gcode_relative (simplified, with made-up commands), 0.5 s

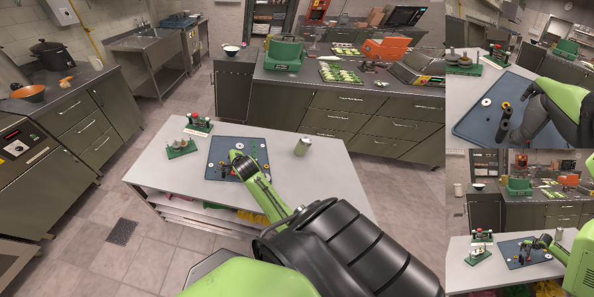R 465 -254 54, 25 15 -96, 81 -58 12, 49, tips 15 3 124, 14 90 125, 6 44 74, -10 40 66. Head -28 49. Camera 119 -38 633, 58 -31 -75, -48 -88 0

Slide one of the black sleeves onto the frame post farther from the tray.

G91 G1 X7.1 Y5.0 Z-29.9 A0.1 B0.0 C3.0 S48.5
